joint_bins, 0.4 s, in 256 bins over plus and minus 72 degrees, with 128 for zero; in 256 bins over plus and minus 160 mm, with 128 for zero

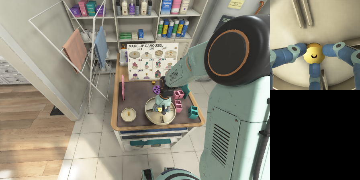R joints -3 22 121 -2 29 -43, 399 18 908, 1 -1 -100, 67 74 0, 26, tips 0 -22 145, 17 11 145, -18 10 145. Torso joints 286. Base. Camera 50 205 1533, 64 -4 -77, -6 -100 0

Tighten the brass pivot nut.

128 128 128 128 128 216 21 128 128 128 128 127 128 128 128 128 128 128 128 128
